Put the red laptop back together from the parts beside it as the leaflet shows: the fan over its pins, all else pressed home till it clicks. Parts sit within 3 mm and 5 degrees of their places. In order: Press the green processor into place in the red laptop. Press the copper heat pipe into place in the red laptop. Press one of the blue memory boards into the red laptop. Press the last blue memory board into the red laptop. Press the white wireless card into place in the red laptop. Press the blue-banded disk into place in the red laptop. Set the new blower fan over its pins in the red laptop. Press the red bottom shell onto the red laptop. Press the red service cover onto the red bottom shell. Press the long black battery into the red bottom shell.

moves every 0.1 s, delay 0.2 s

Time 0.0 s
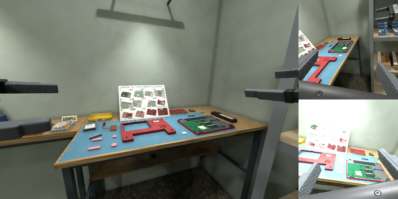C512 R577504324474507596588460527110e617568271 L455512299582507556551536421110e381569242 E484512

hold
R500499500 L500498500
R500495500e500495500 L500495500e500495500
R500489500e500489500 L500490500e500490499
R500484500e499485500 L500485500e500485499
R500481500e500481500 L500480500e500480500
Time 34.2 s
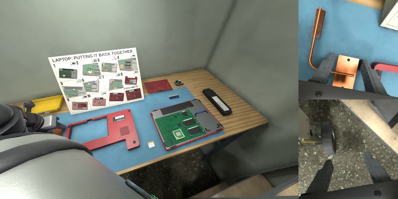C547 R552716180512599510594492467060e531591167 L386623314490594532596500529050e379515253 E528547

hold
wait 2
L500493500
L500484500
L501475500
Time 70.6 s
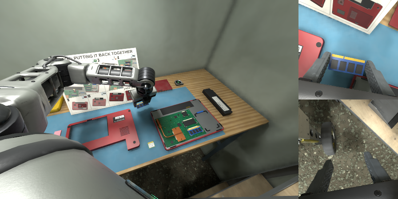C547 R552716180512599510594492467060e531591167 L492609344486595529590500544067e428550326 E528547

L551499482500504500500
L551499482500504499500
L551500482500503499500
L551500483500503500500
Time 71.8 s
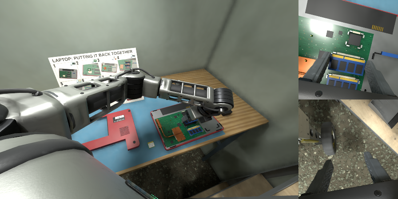C547 R552716180512599510594492467060e531591167 L550615323490594531595500532067e485557319 E528547

hold
L500503500
L500505500
L500506499
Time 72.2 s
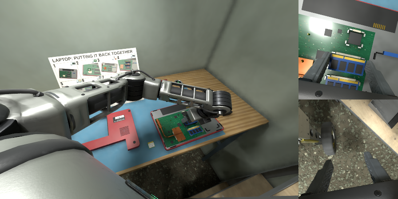C547 R552716180512599510594492467060e531591167 L551617323490594531595499532067e485558319 E528547

L500506500
L500506500
L500505500
hold
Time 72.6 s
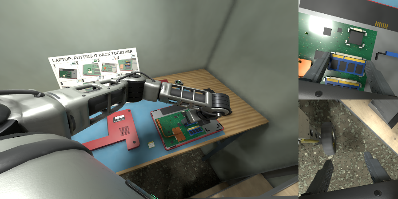C547 R552716180512599510594492467060e531591167 L551619323490594531595500532067e485559318 E528547

hold
L500501500
L500500500500500500514
L500500500500500500510
hold
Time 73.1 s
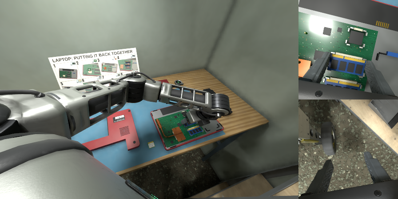C547 R552716180512599510594492467060e531591167 L551620323489594531595500532067e486559318 E528547

hold
L500499500
L500495501
L500491501
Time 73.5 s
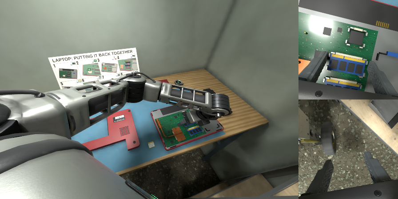C547 R552716180512599510594492467060e531591167 L551620323489594531595500532077e486559318 E528547

hold
hold
hold
L500500500500500500460
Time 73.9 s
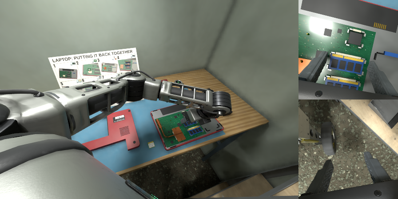C547 R552716180512599510594492467060e531591167 L551617323490594531595500532077e486558318 E528547

L500499500500500500460
L500499500500500500460
L500500500500500500489
hold
hold
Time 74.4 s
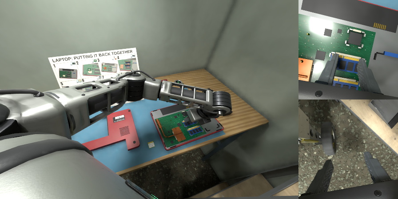C547 R552716180512599510594492467060e531591167 L551617323490594531595500532035e486558318 E528547

L500502500
L500505500
L500507500
L500507500
L500506500
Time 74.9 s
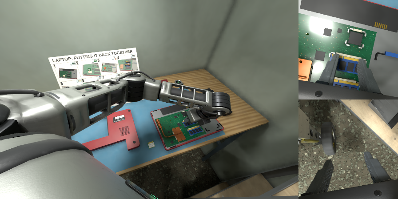C547 R552716180512599510594492467060e531591167 L551619323490594531595500532035e486558318 E528547

hold
hold
L500499500
L499491500
L496478498
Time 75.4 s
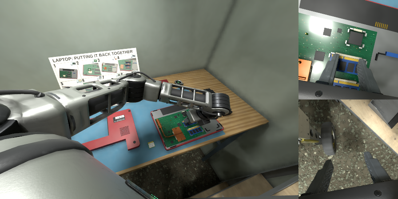C547 R553716180512599510594492467060e531591167 L551619324489594531595500532035e486559318 E528547

L490471495500500500504
L476480487
L462492480501501500504e472495514
L454499476502501501500e471488516
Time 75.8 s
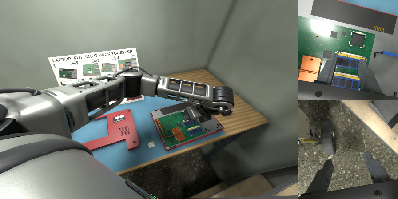C547 R552716180512599510594492467060e531591167 L548611322490594531595500532039e484556320 E528547

L453500475501501501503e473491512
L454501474501501501500e474493510
L454501474501501501504e477491508
L453501475e478496505
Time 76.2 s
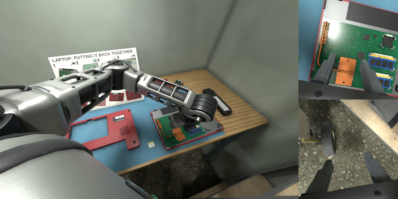C547 R552716180512599510594492467060e531591167 L528609312490594534595499530046e471553326 E528547

L454502476501500502500e478503503
L459510478
L466516481
L480512488
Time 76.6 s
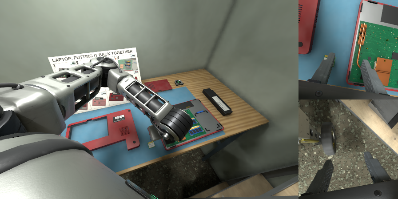C547 R552716180512599510594492467060e531591167 L508609301490593536596499529050e461551329 E528547

L493504496500500500505
hold
L500500500500500501497
hold
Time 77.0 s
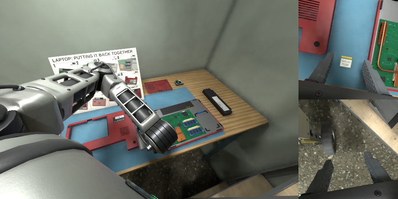C547 R552716180512599510594492467060e531591167 L501613297490593536596499529055e456555328 E528547

hold
hold
L500515500500499500489
L501528500500498500500
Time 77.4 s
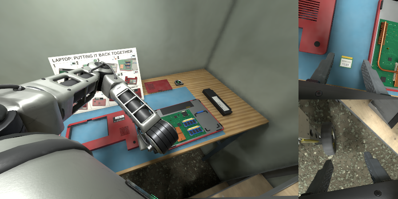C547 R552716180512599510594492467060e531591167 L501613297489593536596500529052e457555328 E528547

L500526500
L500517500
L500509500
hold
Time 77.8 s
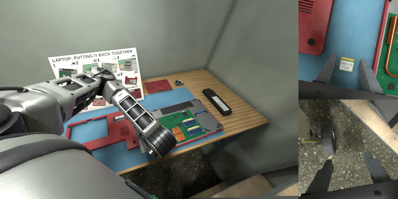C547 R552716180512599510594492467060e531591167 L501623297488593536595501531041e456559327 E528547

L500501500500500499477
hold
hold
hold
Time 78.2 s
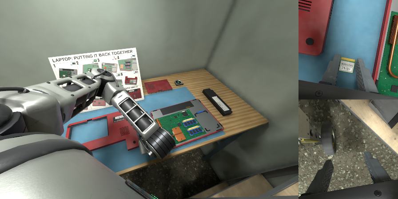C547 R552716180512599510594492467060e531591167 L501624297489593536595500531029e456560326 E528547

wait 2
L501495500
L501487500
L500477501e503486505
L501471502e504483506
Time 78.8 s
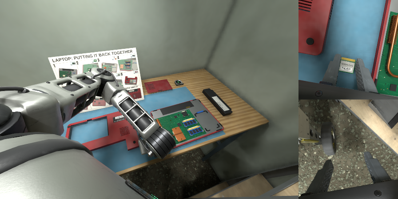C547 R552716180512599510594492467060e531591167 L501622297489593536595500531029e456560326 E528547

L510472509
L520478517
L530488525
L536496530
